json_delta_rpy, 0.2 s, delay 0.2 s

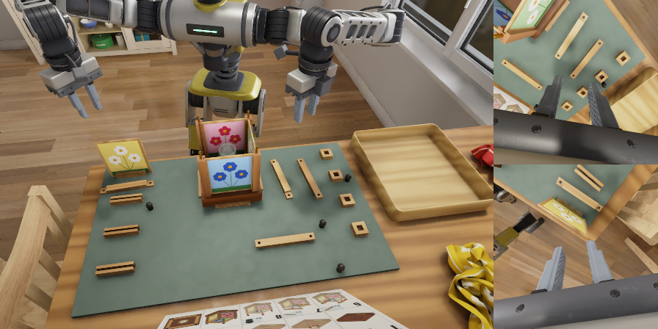R 459 -203 282, 0 0 -100, 92 -38 0, 30. L 372 328 283, 0 0 -100, -77 64 0, 36. Base. Camera 948 300 732, -64 -13 -75, -20 98 0

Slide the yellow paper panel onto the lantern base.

{"right": {"position": {"x": 0.0, "y": 0.5, "z": 0.0}}, "left": {"position": {"x": -0.5, "y": 0.1, "z": 0.0}}}
